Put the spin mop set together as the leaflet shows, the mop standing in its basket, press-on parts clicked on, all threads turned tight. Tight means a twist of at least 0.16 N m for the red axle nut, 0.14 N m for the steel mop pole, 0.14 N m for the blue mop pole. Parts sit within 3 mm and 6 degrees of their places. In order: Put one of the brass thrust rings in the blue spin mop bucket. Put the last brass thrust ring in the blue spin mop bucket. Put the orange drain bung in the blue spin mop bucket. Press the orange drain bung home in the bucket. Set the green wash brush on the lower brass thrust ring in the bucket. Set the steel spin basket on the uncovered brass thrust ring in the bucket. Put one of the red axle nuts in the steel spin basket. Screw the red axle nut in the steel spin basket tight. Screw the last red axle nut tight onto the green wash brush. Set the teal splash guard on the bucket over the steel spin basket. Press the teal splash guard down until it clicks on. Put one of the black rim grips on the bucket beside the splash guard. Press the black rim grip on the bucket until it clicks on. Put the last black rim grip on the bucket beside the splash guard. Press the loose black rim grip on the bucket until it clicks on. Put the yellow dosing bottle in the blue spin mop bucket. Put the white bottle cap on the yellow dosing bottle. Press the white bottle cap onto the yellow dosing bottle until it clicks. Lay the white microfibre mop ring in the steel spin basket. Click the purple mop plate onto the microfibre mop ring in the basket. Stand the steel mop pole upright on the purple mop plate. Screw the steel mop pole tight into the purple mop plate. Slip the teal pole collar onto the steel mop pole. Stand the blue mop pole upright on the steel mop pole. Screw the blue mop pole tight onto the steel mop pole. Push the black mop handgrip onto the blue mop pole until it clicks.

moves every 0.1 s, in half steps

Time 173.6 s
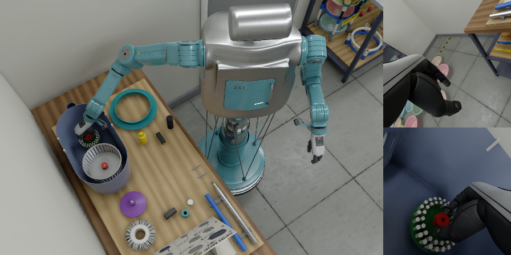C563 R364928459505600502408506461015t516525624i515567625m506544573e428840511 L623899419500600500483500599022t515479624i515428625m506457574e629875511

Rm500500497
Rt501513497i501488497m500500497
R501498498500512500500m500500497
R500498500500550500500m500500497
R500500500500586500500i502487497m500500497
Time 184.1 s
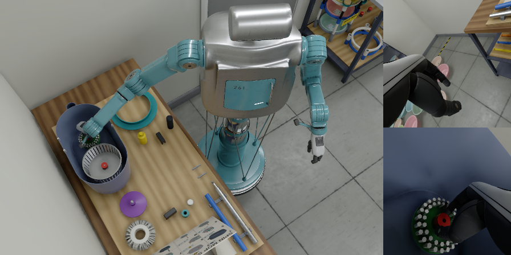C563 R364928459503600495434506575013t513526624i516565625m507544565e434854485 L623899419500600500483500599022t515479624i515428625m506457574e629875511

R502498501501558498500t501506499i501495499m500500499
R502498501500520500500t501500500i500501500m500500501
R500498500500472500500t500499500i500501500
R500498500500430500500t500498500i500502500e505518600
R500500500500406500500
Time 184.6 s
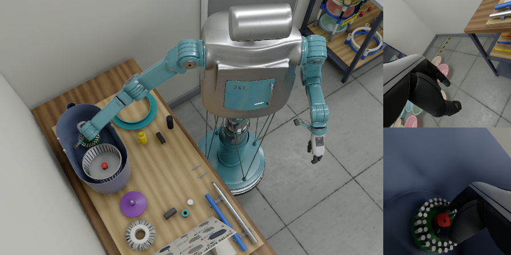C563 R364928459503600496436505577016t514524624i515567625m507544566e433854484 L623899419500600500483500599022t515479624i515428625m506457574e629875511

R500502500500400500500i500501500
R500502500498398499500
R501500498498396499500t501502500i499499500m500500503
R499500497498396499500t502506500i500495500m500500508e484454566
R500500496498398499500t501506500
